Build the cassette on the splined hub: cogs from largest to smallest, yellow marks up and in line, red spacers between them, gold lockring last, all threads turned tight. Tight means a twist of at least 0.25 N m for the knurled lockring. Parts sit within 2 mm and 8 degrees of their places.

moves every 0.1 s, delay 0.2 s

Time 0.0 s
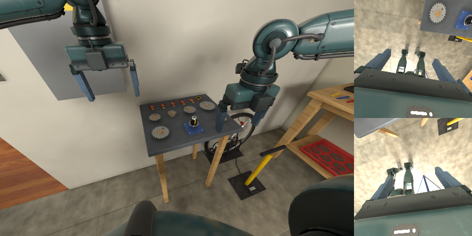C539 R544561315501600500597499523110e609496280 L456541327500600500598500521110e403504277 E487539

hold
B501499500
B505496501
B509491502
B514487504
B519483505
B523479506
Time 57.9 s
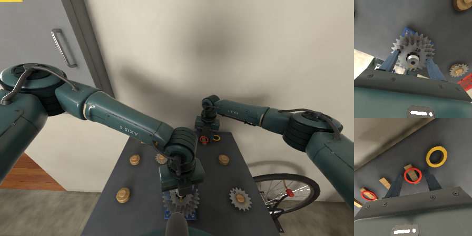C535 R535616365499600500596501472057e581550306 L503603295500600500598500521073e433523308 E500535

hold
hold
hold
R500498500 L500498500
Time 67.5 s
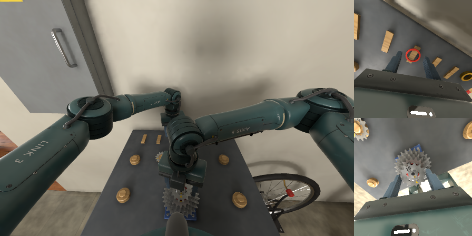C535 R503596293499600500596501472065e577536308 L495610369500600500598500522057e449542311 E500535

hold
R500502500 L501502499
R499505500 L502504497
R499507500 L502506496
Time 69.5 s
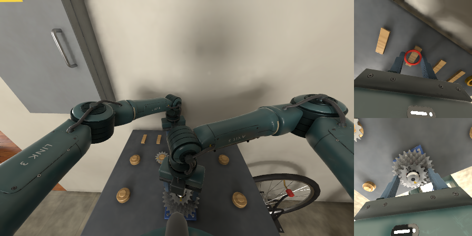C535 R503602293500600500596500471075e577539308 L496616367500600500597500522043e449545310 E500535

R501483500 L500483500
R511478502 L501472493
R528482507 L502466481
R543488511 L503467468
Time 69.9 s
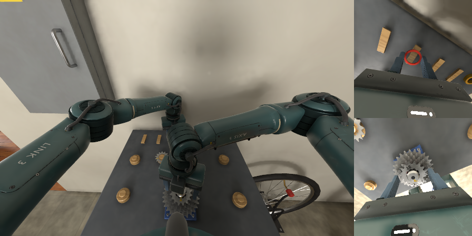C535 R503597293500600500596500472075e579536307 L496611367500600500597500522043e447541311 E500535

R550492512 L505471457
R553495512 L505477450e475473495
R553497513 L505483447
R554498513500500500500 L505487445
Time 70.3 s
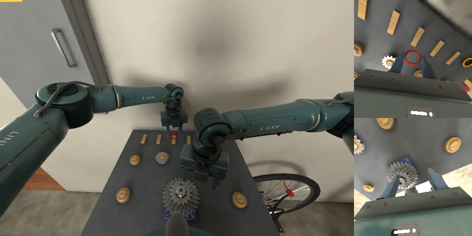C535 R522592298500600500596501472075e600535297 L497598352500600501597500522043e435529309 E500535

R554498513 L506490444
R552500513e536502459 L506492444
R549501512e529500461 L506495444
R543502510 L506497445
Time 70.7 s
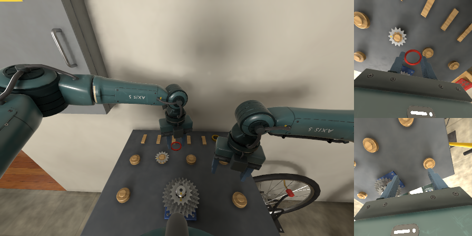C535 R545591304499600500596501472075e619537279 L499592328500600501598500522043e429521307 E500535

R534502508 L506498444e503489497
R522501506 L505499449e507488498
L504501457498500500500e508492499
R502500501 L503504471
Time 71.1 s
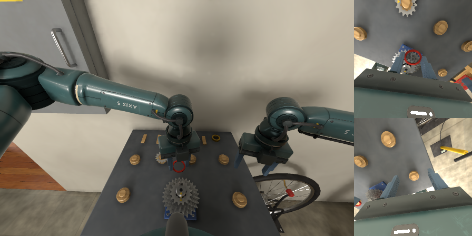C535 R562592308499600500596501471075e626537267 L502591305500600501597500522043e430516306 E500535

R500500500 L502509487
L500511497
L500510500
L500507500
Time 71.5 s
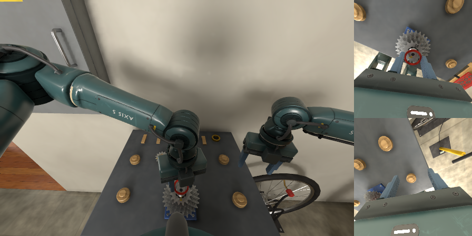C535 R563592308500600500596500472075e626537267 L503593295500600500597500522043e432517306 E500535

hold
hold
hold
L500503500
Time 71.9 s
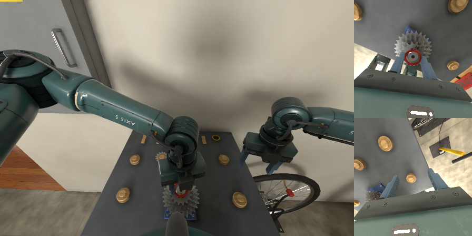C535 R563592308500600500596500471075e626537267 L503596295500600500597500522043e432518307 E500535

L500505500
L500507500
L500507500
L500508500
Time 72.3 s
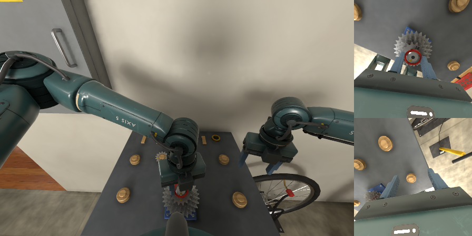C535 R563592308500600500596500471075e626537267 L503597295500600500597500522043e433519307 E500535

L501507500
L501505500
L500502500
hold
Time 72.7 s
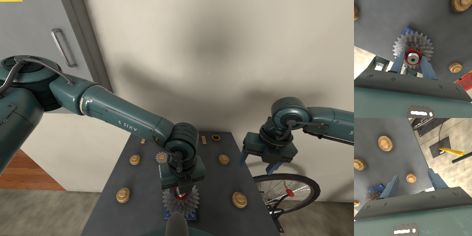C535 R563592308500600500596500471075e626537267 L503600295500600500597500522043e434520308 E500535

hold
R498497511500500500481 L500500500500500500529
R495495524 L500499500
R493496535
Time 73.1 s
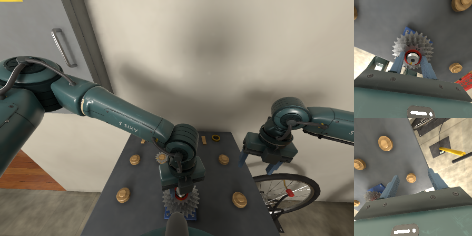C535 R563592308500600500596500471073e626537268 L503600295500600500597500522043e433520308 E500535

R492499543 L500498501500501500500
R491502549 L500490501500505500500
R490505552 L498481504500510500500
R490508553e471499532 L491482518500514500500
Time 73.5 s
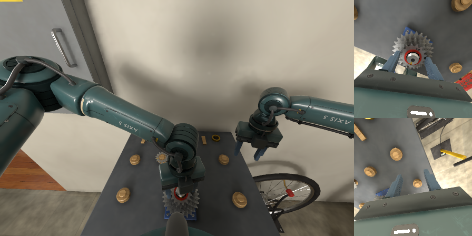C535 R560590324500600500596500471056e618537280 L503600295500600500598500521072e433519307 E500535

R490511553 L485490533500516500500
R490515553 L480498543500517499500e476506497
R490519551 L478504547501517500500
R492524545 L478509548501517500500
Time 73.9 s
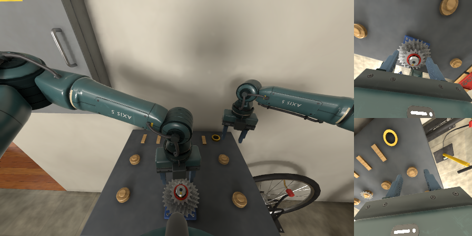C535 R555594347499600499596500471056e605538294 L498593304500600500600500500072e424519306 E500535

R493527539502500499500 L478514546500517500500
R496527528 L480518543500517500500
R498524517 L482521537501517500500
R500514508 L488521527501516500500
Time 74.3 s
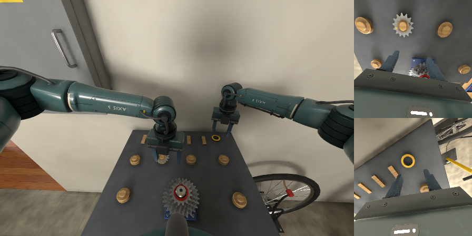C535 R551605365500600500596500471056e591544303 L489598325500600499597500475072e418527306 E500535

L492520517501514500500
R500500500 L496512508501509500500
L499504502
hold
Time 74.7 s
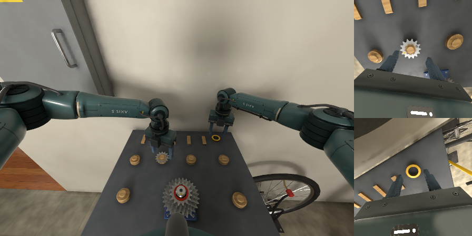C535 R551610369500600500596500471056e588545303 L484607335500600500589500454072e417533306 E500535

hold
hold
L500502501
L499505502
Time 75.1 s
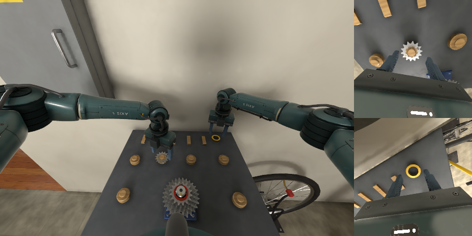C535 R551610368500600500596500471056e589545303 L484607335500600500589500453072e417533306 E500535

L498507503
L499508503
L499510501
L500511500
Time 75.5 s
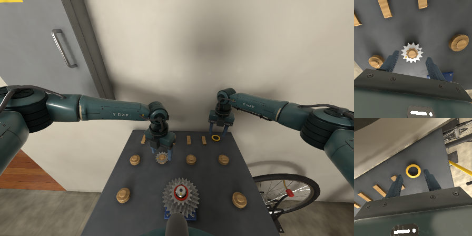C535 R551610368500600501596500471056e589545303 L483609336500600500589500454072e418534307 E500535

L500509500
L500506500
hold
hold
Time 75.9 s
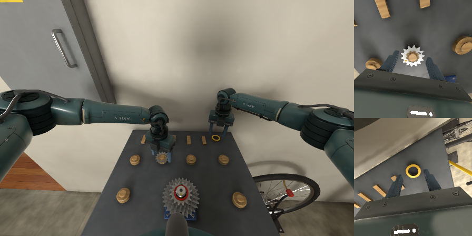C535 R551610368500600500596500471056e589545303 L483613336500600500589500454072e418536307 E500535

hold
L500500500500500500472
hold
hold
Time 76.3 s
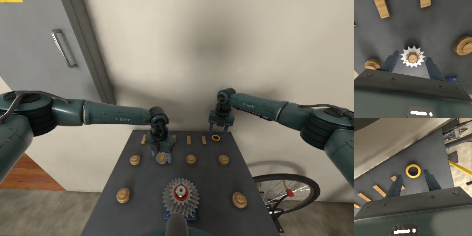C535 R551610368500600501596500471056e589545303 L483614336500600500589500454071e418536307 E500535

hold
hold
hold
L500496500500497500500
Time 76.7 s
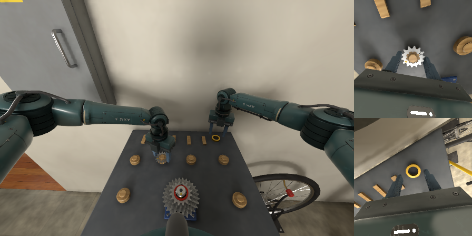C535 R551610368500600501596500471056e589545303 L483614337500600500589500454057e418536307 E500535

L500490500500492500500e502491500
L501482499500486500500
L502476496500483500500
L504474491500482500500
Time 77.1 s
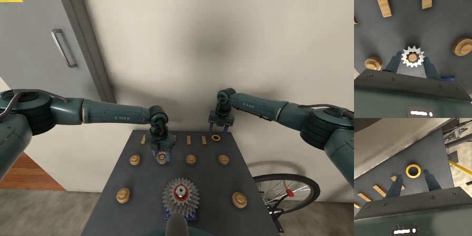C535 R551610368500600500596500471056e589545303 L483611336500600500592500461057e418533306 E500535

L508476483499481500500
L510480478499481500500
L512483475500481500500
L513487473500481500500
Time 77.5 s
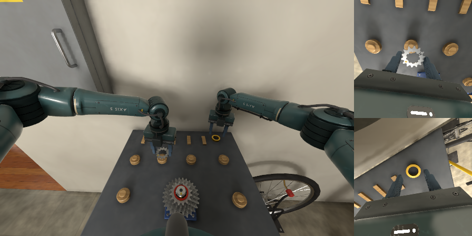C535 R551610368500600500596500471056e589545303 L486600331500600500599500488057e418527305 E500535

L514490471499481500500
L514492471499481500500e510488500
L514493471499481500500e511488500
L514494470500481500500e512488500
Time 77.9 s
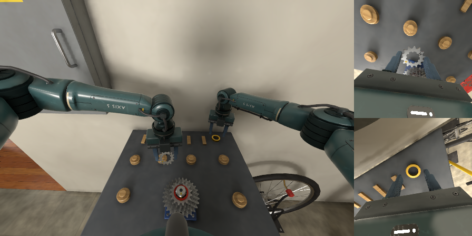C535 R551610368500600500596500471056e589545303 L491595319500600500599500516057e420521305 E500535

L514496470500481500500
L514498470499481500500
L514499470499481500500
L512500473500482500500
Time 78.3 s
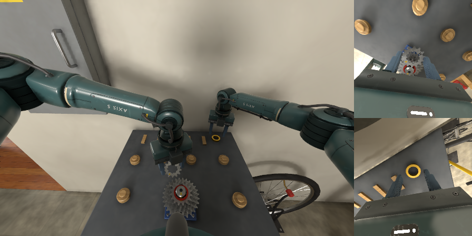C535 R551610368500600500596500471056e589545303 L497593306500600500590500543057e426517305 E500535

L510501478500483500500
L507504485499487500500
L503509493
L501510498500498500500
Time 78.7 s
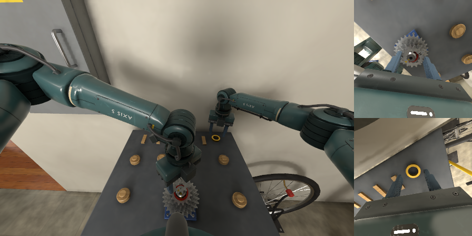C535 R551610368500600500596500471056e589545304 L502593296500600500576500565057e432515306 E500535

hold
L500501500
hold
hold
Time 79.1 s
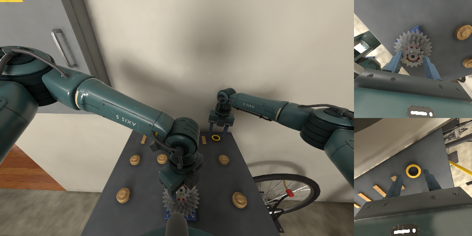C535 R551610368500600500596500471056e589545303 L503596294500600500574500567057e433516306 E500535

R500506500500499500500 L500503500
R501512500 L500505500e501500500
R500513500 L500507500e502500500
R500510500 L500507500
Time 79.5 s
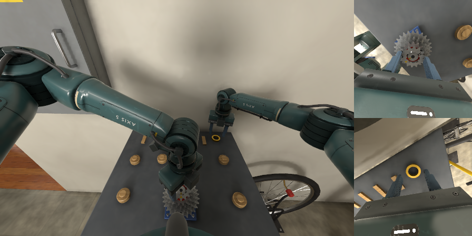C535 R551611368500600500596500472056e588547304 L503597295500600500574500567057e433517306 E500535

R500508500 L500506500
R500508500 L500505500
R499507500
R499506500
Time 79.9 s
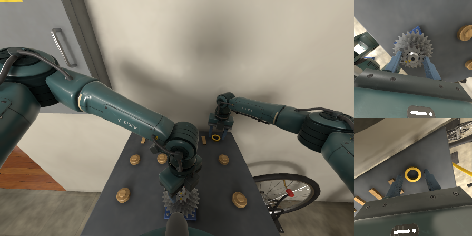C535 R551615369500600500596500472056e588548304 L503600295500600500574500567057e434517307 E500535

R500503500
hold
hold
R500500500500500500472 L500501500500500500510
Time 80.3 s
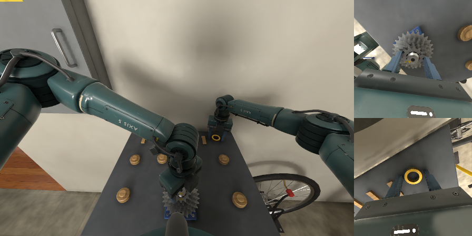C535 R551617368500600500596500472056e588549304 L503600295500600500574500567057e434517307 E500535

hold
hold
hold
hold
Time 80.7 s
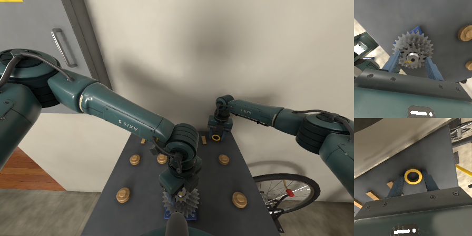C535 R551617368500600500596500472042e588549304 L503600295500600500574500567067e434517307 E500535

hold
R500494500500497500500 L499494501500501500500
R500483500500492500500 L499483501500503500500
R497473496500487500500 L489478503500504500500
